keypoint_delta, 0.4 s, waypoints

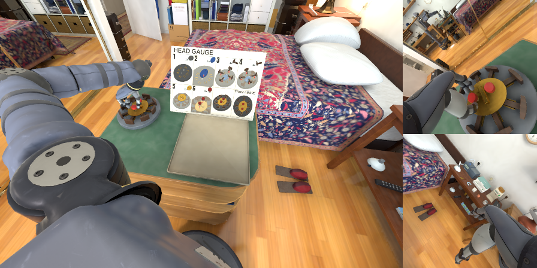R 476 261 163, 0 100 0, 97 0 23, 96, tips 15 -12 123, 21 106 124, 4 106 125, -13 107 122, -28 104 102. L -323 485 579, 0 100 1, 98 0 -18, 30, tips 15 -24 124, 24 -70 125, 7 -70 125, -10 -40 66, -21 -39 60. Base. Camera 555, 0 77 64, 100 0 0

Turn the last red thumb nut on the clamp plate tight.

R500500499 L501500501487501533514501459t500499500i500500500m500501500r500500500l499499499 B500500500
